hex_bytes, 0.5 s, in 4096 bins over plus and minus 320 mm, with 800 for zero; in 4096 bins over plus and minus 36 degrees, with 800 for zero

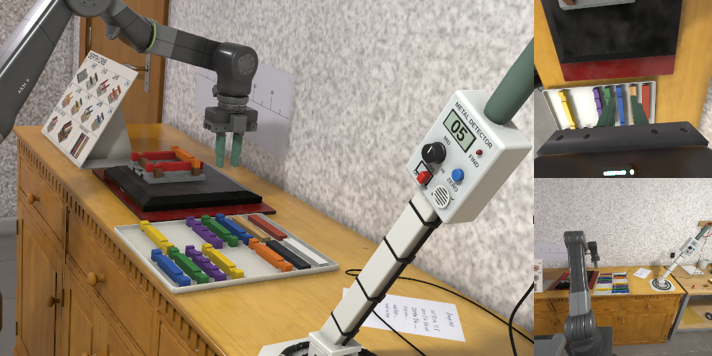R -47 416 1569, 0 100 1, 86 0 51, 26. Base. Camera 559, 3 27 96, 99 -10 0

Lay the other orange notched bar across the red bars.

4707C888A800800800C31800800800
